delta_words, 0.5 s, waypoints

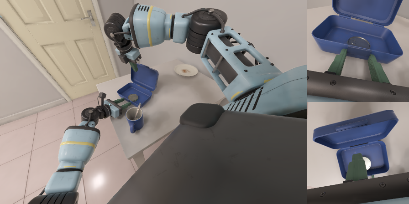R -99 291 515, 19 95 25, 81 -1 -59, 0. L -167 454 418, 56 32 76, 81 0 -59, 48. Camera 478, 0 74 68, 100 0 0

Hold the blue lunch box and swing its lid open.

R right 19 down 30 near 23 tipaway 1 tipleft 3 open 30 L right 0 open 18
